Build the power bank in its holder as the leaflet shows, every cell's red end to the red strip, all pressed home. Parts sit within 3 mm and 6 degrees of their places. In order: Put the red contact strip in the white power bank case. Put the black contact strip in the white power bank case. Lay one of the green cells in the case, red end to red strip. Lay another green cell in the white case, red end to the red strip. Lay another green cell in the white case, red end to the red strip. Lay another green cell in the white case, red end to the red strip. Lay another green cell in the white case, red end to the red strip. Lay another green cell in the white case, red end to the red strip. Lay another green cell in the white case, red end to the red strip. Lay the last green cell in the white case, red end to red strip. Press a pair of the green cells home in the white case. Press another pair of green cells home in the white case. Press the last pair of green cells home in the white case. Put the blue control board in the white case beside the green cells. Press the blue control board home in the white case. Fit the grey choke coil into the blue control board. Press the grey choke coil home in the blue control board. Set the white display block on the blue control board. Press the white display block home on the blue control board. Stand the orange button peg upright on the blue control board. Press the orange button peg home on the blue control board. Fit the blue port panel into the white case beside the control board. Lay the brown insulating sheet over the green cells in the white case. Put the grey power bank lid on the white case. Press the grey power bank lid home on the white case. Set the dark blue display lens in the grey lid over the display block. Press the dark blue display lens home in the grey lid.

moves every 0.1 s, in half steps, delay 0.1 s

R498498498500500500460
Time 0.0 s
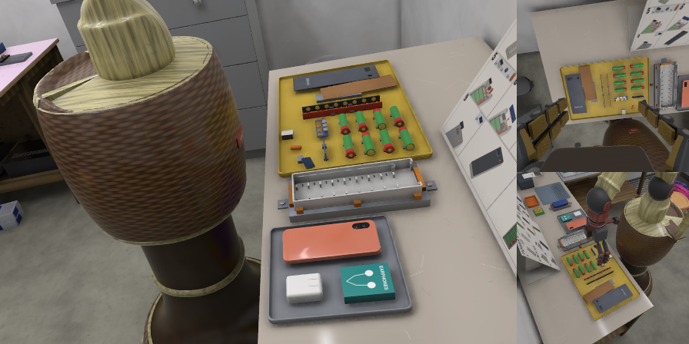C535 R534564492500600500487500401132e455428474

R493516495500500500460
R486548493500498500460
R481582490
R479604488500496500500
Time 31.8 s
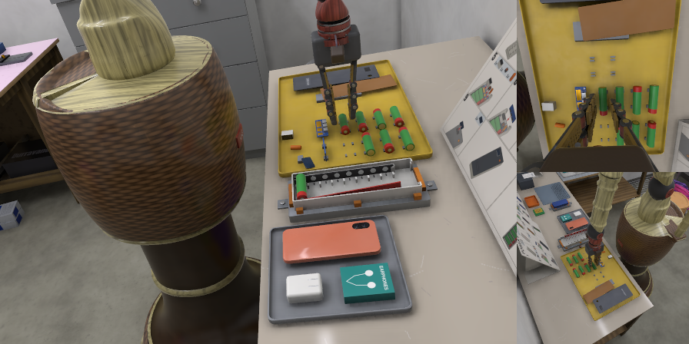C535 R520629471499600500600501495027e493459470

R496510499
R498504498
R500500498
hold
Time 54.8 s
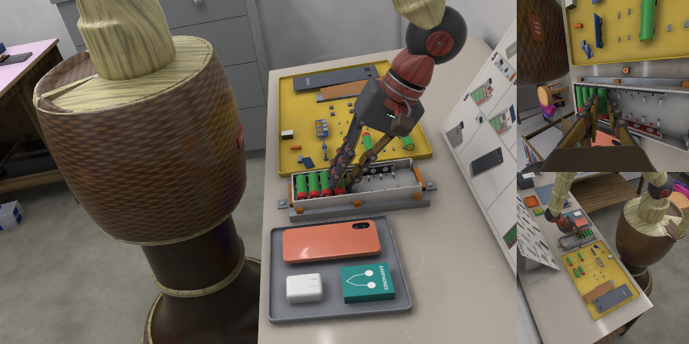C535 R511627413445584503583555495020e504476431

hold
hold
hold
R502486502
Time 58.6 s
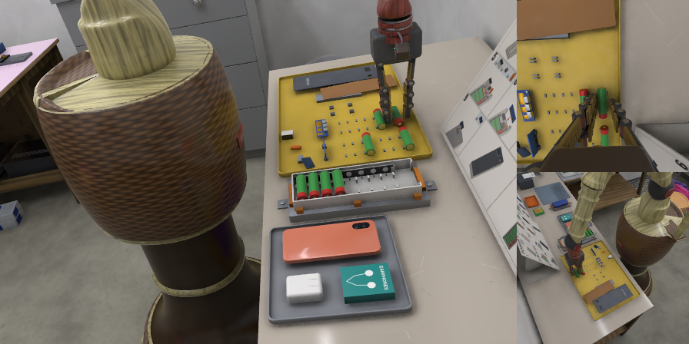C535 R549632469500600500600500494027e503468468

hold
R498496498500500500485
hold
hold
hold
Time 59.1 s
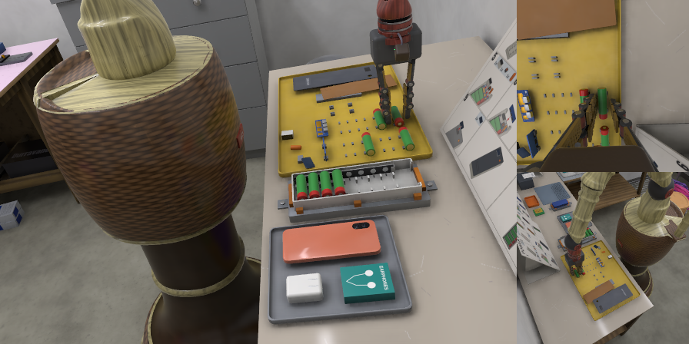C535 R549632469500600500600500494026e503468468

hold
hold
hold
hold
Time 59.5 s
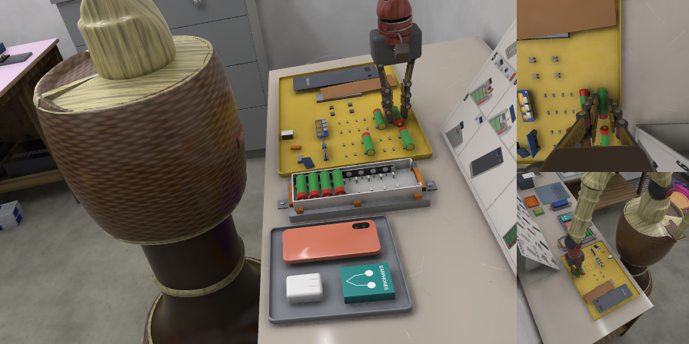C535 R549632469500600500600500494017e503468468

R498496498500500500493
R498496498500500500504
hold
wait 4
R498486498
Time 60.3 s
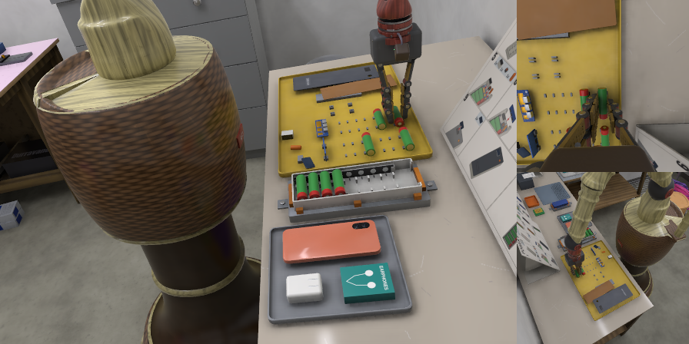C535 R549632469500600500600500494017e503468468

R498472498
R498448498
R494430493500500502500
R477430460500500508500
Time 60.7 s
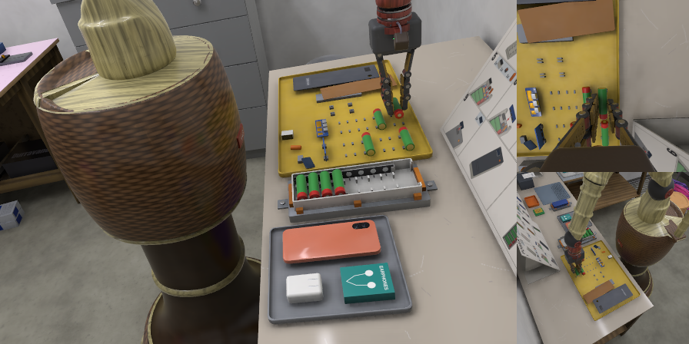C535 R548622469500600500600500494017e498461468

R457446422502500518500
R443470394502500528500
R437488385500500537500
R436500383499500541500
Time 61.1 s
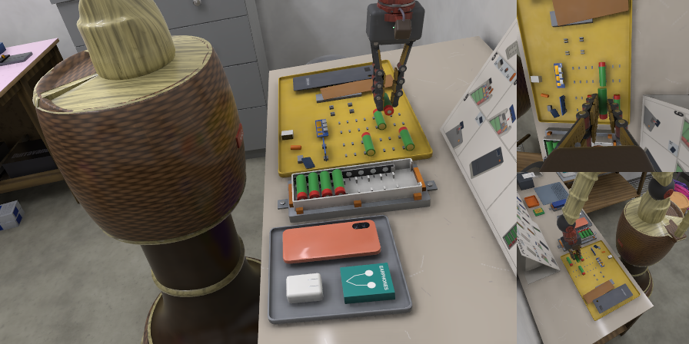C535 R537615449482598502598519495017e495458456

R434502384499500541500
R434500384501500541500
R435500388501498539500
R442508400499498531500
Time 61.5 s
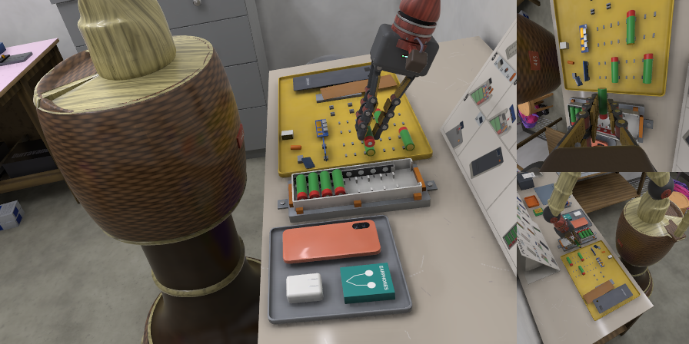C535 R524615425454589504589546496017e501466441

R452516417499498521500
R467524444498500511500
R480528468
R489520488
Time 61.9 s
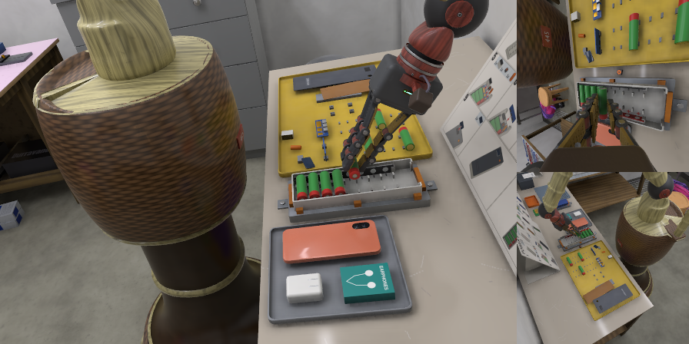C535 R517620412446584504584555496017e503473432

R496506499498498500500
R498498502
hold
hold
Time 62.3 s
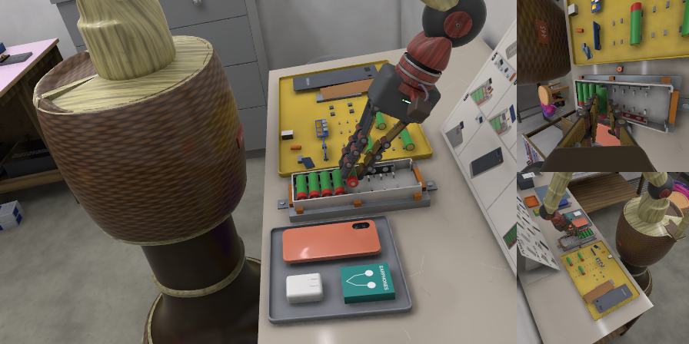C535 R517621412445584503584555496017e504474432

hold
hold
R498498502
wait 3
R498506502
R499514504498500498500
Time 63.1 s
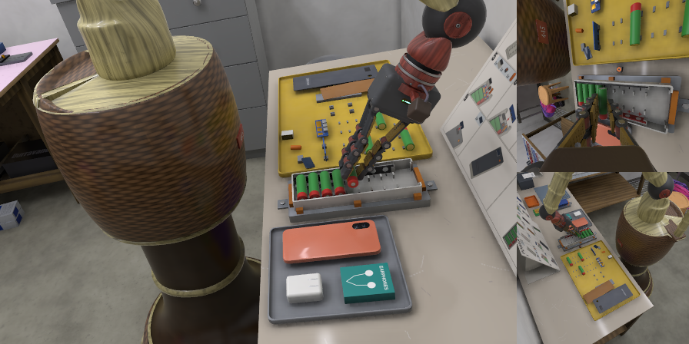C535 R517622412445584503584555496017e504474432

R499518504
R498514502
R496510501
R496506501
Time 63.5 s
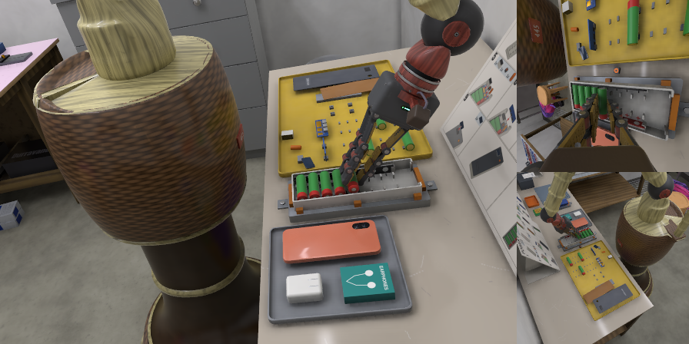C535 R517626413446584502584554495017e505477432

R496504501
R498500500500500500510
R498498500500500500507
hold
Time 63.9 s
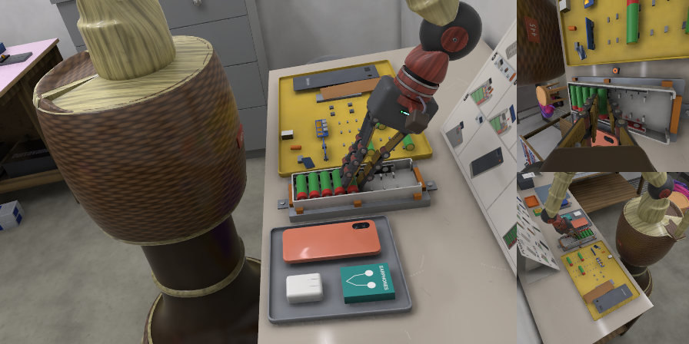C535 R517627413446584502584554495017e506478432

hold
hold
hold
hold
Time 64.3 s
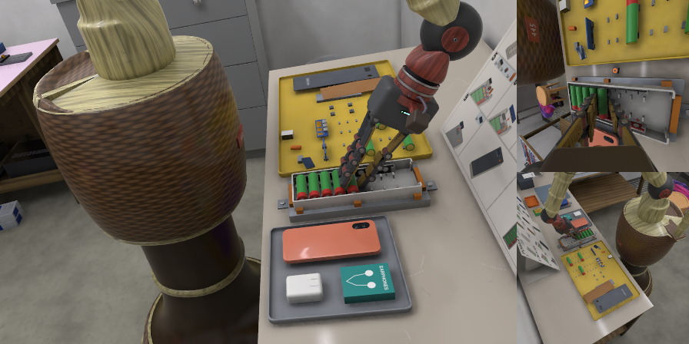C535 R517627413446584502584554495024e506478432

hold
R502486502
R509470502
R510454510500502500503
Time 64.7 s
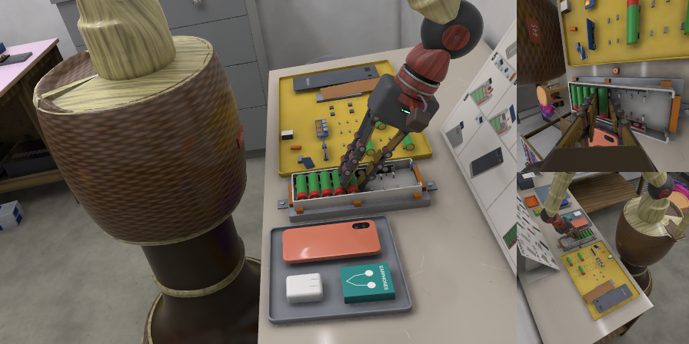C535 R518624413446584502584554495024e505476432

R506446519500512498500
R507458531498542492500
R509478541497570486500
R509492539494586485500
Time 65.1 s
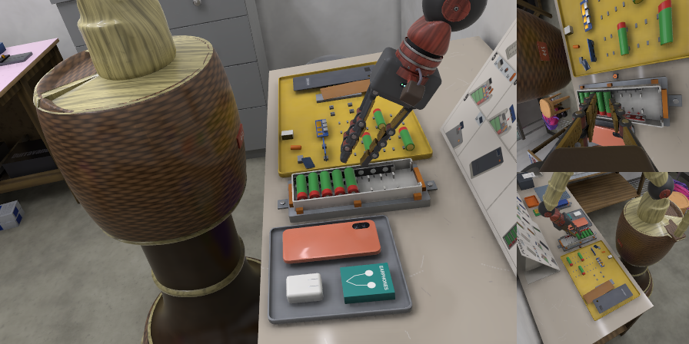C535 R520617419453587515582549471027e499468432

R510496535493592485500
R510496533491594486500
R510498533489596486500
R510498533487596489500
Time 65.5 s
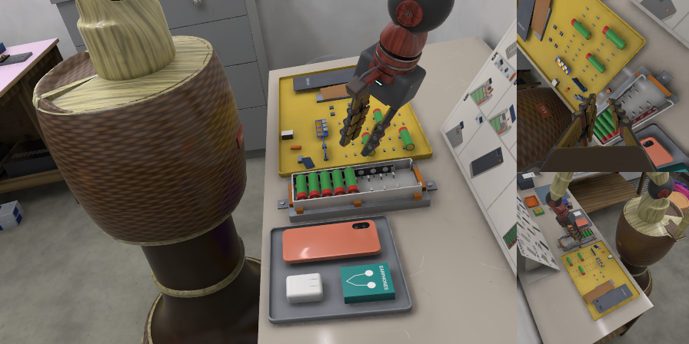C535 R522616426479592532548538421027e490461430

R509498531486594493500
R509500531485594497500
R509502531484594500500
R509502531484592502500
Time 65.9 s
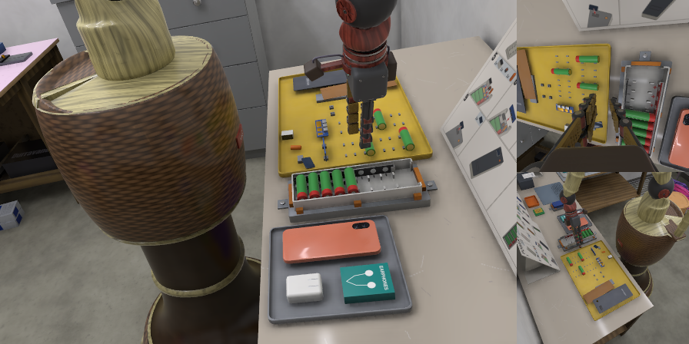C535 R525617432503596526485526405027e483455435

R507500531484592504500
R504500528485588507500
R504502526488582509500
R505504521492570508500
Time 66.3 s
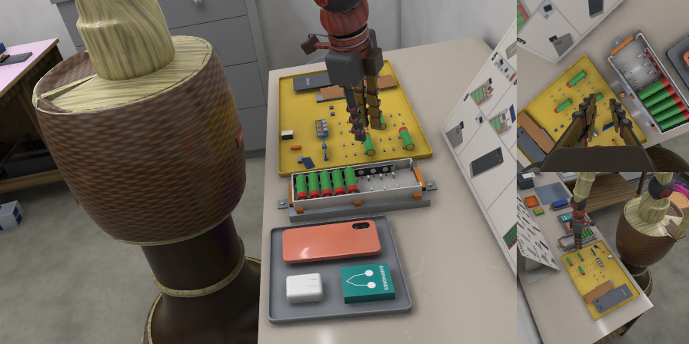C535 R526618438510599510429514431027e485451444

R504502518495556507500
R501500514497546507500
R499500513497544507500
R501502514497546507500
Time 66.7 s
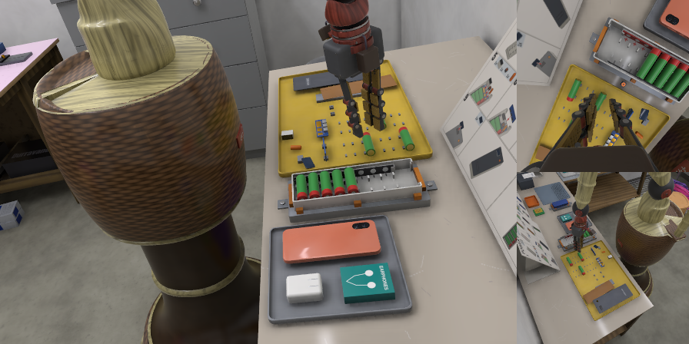C535 R527618442507600503408508462027e492449448

R502506518498548509500
R503508520498550509500
R503510520500550508500
R502520518499536506500
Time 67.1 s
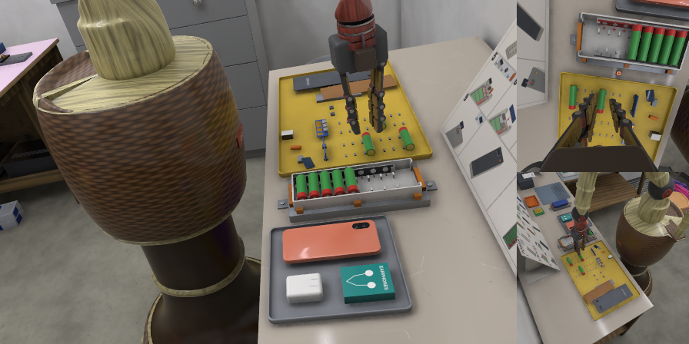C535 R528621446501600500400501497027e497451452

R501530514500520502500
R500522508500508500500
hold
R498498498
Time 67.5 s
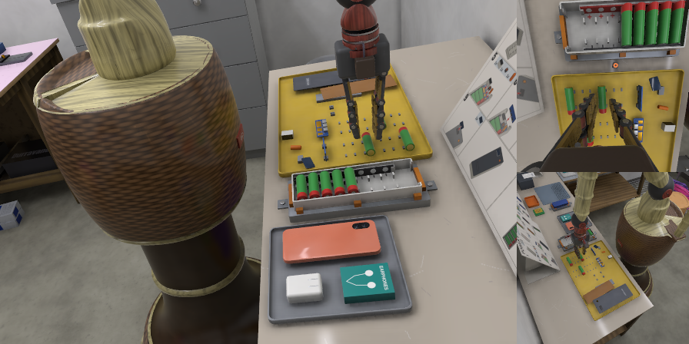C535 R529625448500600500400500506027e501455453

hold
hold
hold
R500496498
hold
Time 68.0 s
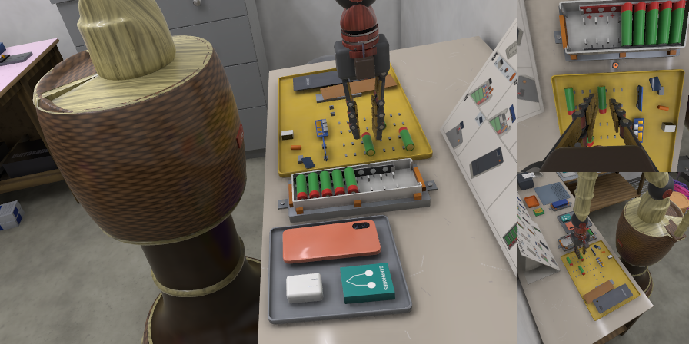C535 R529625448500600500400500506027e501455453

hold
hold
R500512500
R500526500
R500526500
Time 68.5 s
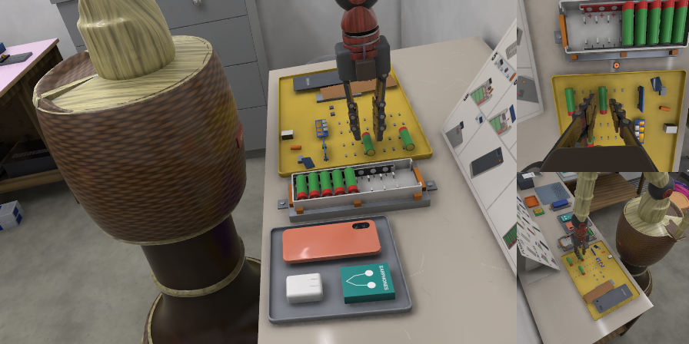C535 R529628448500600500400500506027e503458452

R500516500
R498508498
R496504499
R498502498
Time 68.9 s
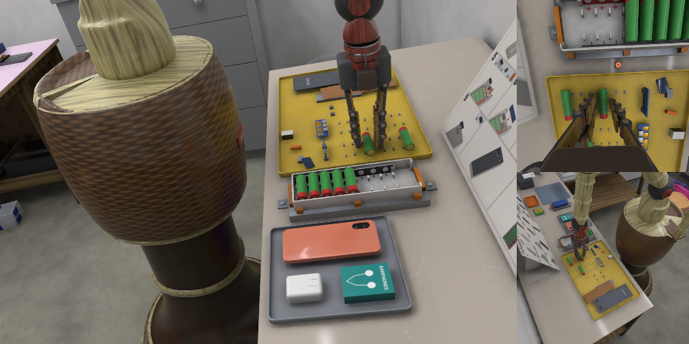C535 R529631448500600500400500506027e505460452

hold
hold
R498496498500498500485
hold
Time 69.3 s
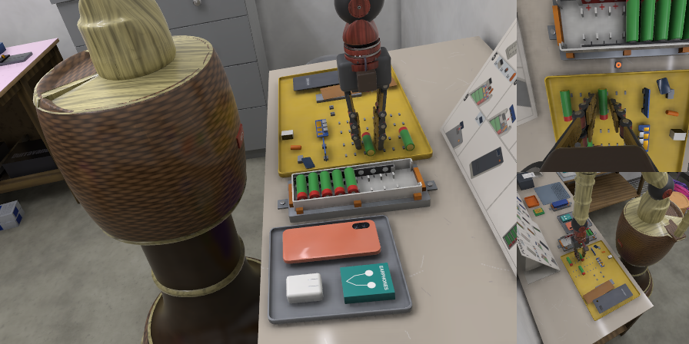C535 R529632448500600500400500505027e505460452

hold
hold
hold
hold
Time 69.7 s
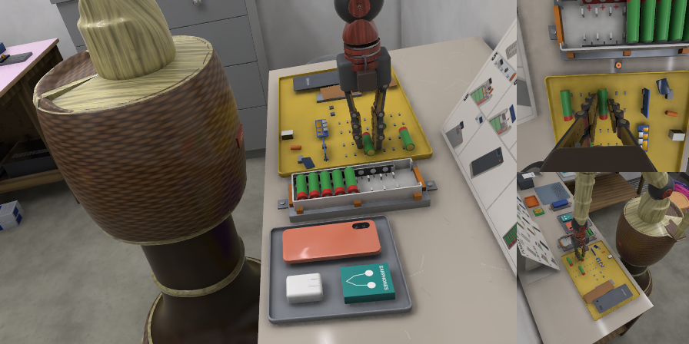C535 R529632448500600500400500505018e505460452

hold
hold
R498496500500500500493
R498496500500500500504
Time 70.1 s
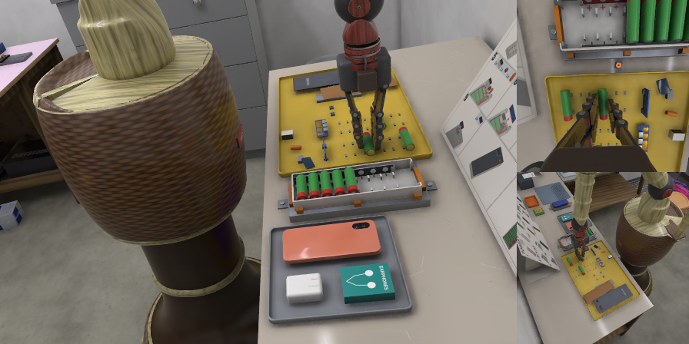C535 R529632448500600500400500505017e505460452

hold
hold
hold
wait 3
R498488498
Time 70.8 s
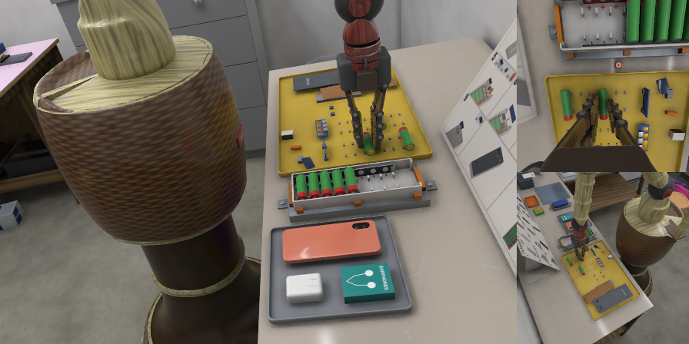C535 R529632448500600500400500505017e505460452

R498472498
R500448498
R499432496502496498500
R495440479501474496500
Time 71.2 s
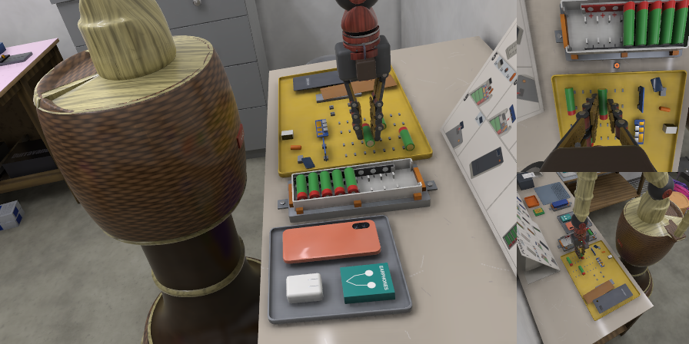C535 R529622448501600500400501504017e499453453

R493460463500452492500
R494478464502442491500
R496488474502442491500
R497494480502442491500
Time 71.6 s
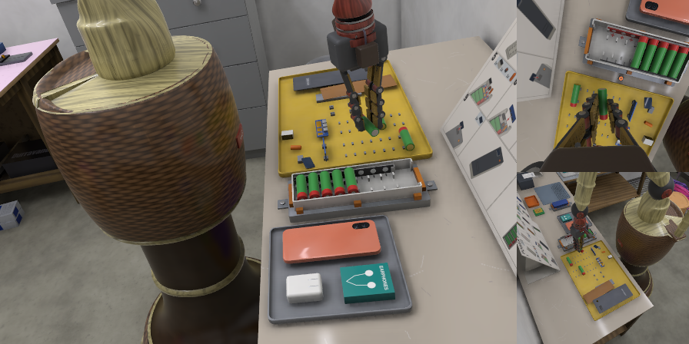C535 R528617441506600503406507466017e492448448

R496496482504440491500
R496494481508434488500
R493494479510428490500
R492496475510418490500
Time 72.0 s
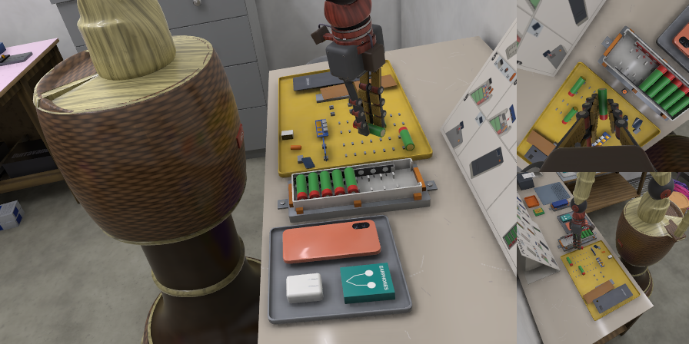C535 R527616437510599512433516427017e485450442

R493498471512408491500
R495498470515404494500
R493498471518404498500
R491498471516404500500
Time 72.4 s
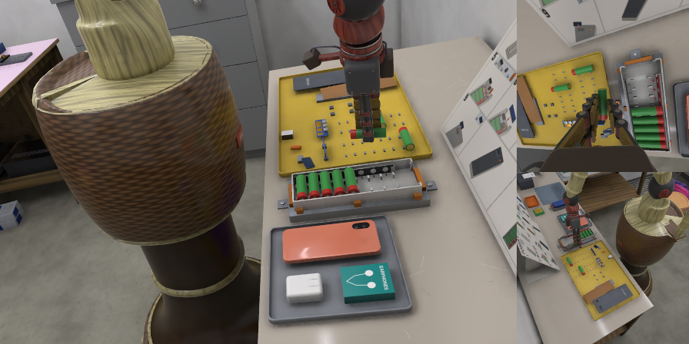C535 R527616431501596529495529404017e485456433

R489498472517404502500
R489498472515404505500
R491500471514404509500
R491500471511404512500
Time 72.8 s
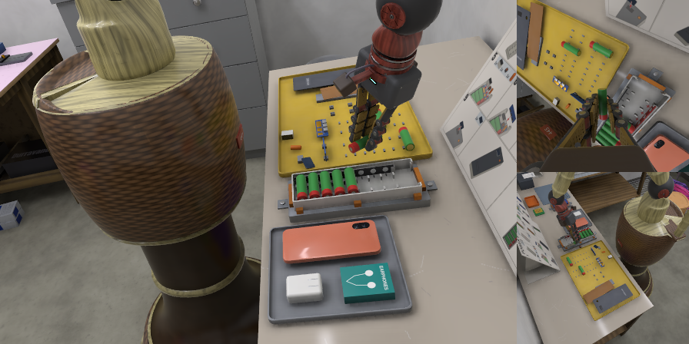C535 R525617424475591533556541428017e494464428

R491500471509404514500
R490502467506404515500
R492506463504408516500
R492514465501436512500
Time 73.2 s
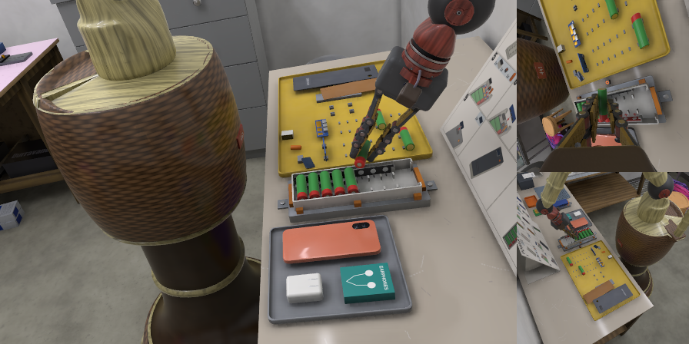C535 R523618416449585511583552483017e503472432

R495522468499468506500
R496518481
R498506492500496498500
Re482526510
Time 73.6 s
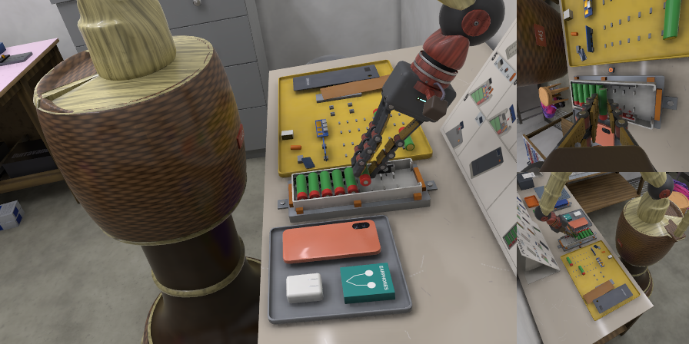C535 R522622412445584504584555495017e506476432

Re484526510
hold
hold
R498498502
R499498504
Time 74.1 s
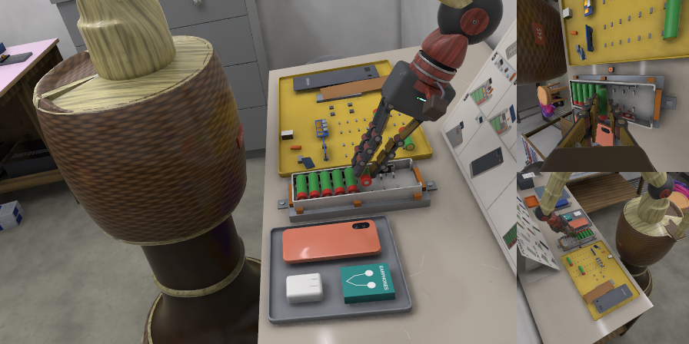C535 R522621412446584503584554496017e506476432

hold
hold
Re484528510
R498496500e483528508
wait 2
R498506502498498500500
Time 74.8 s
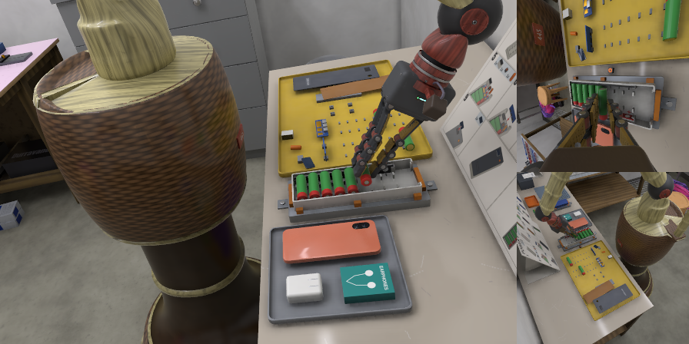C535 R522622412446584503584554496017e506476432

R499514504496498501500
R497516505
R497514503
R495512503
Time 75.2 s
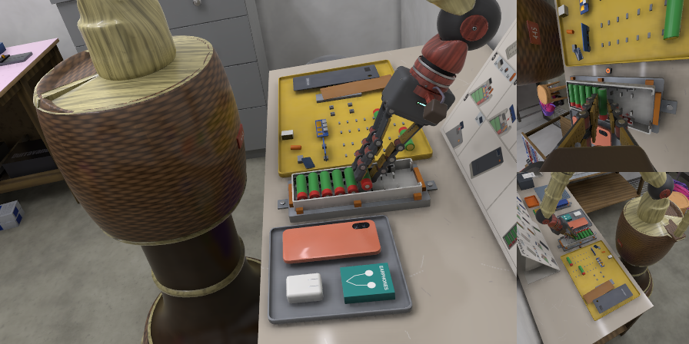C535 R522625413445584501583555495017e508478433

R496508501
R498504500
R498500500500500500510
R498498500500500500507
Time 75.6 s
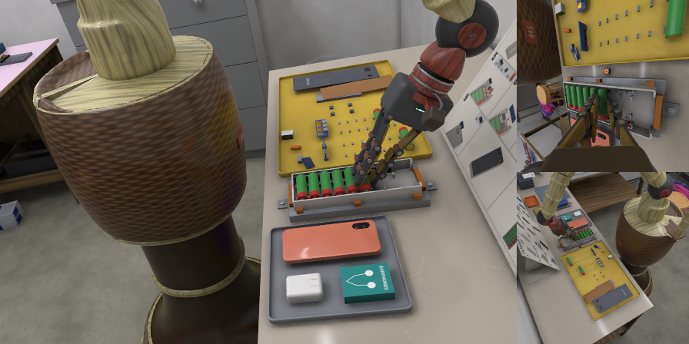C535 R522627413445584502583555495017e508480432

hold
hold
R498498500
hold
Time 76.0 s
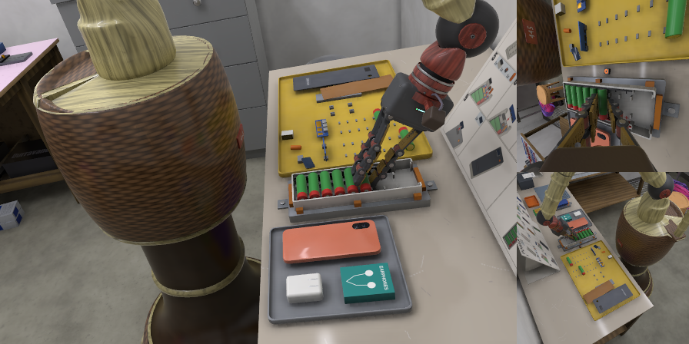C535 R522627413445584502583555495024e508480432

hold
hold
R502486502
R509470502
R514452509500504498503
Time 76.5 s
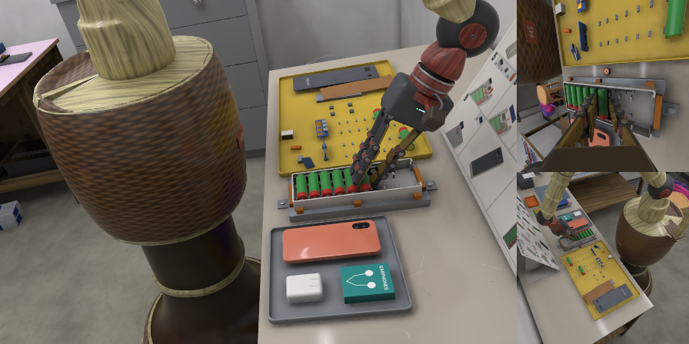C535 R523625413445584502583555495024e508478433

R512444518500512498500
R517456531498540492500
R523476538497572486500
R523490538496588484500
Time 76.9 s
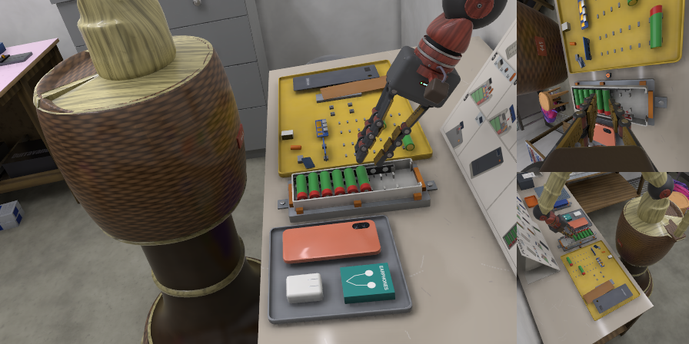C535 R527616418450586511583551477027e503471433

R522496534494592485500
R522498532491594486500
R521498530487596487500
R522498532485596489500
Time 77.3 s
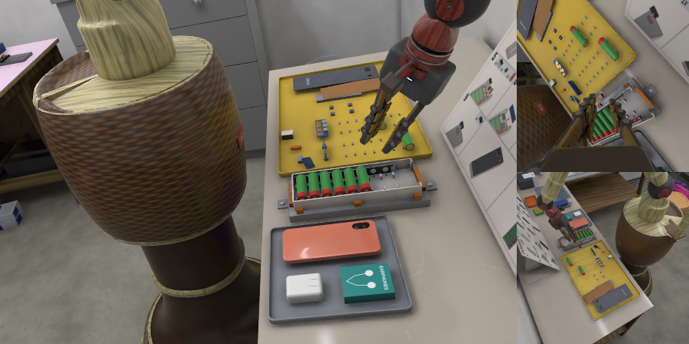C535 R532616425475592531554540426027e495464430

R522500532486594493500
R521500530485594495500
R519502529483594498500
R519500529484594502500
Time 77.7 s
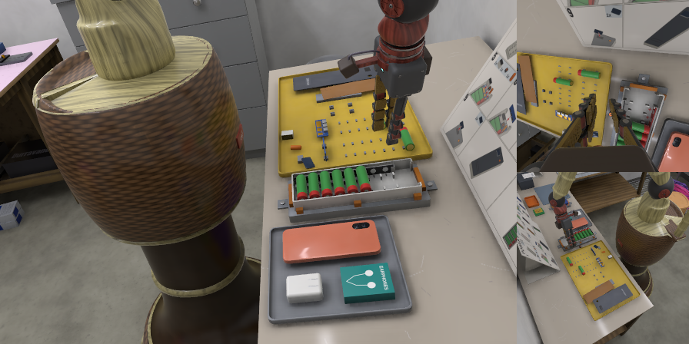C535 R537617431501596528494528404027e489458435

R519500530485592506500
R518500527487584507500
R514502524489572507500
R511502520492566508500
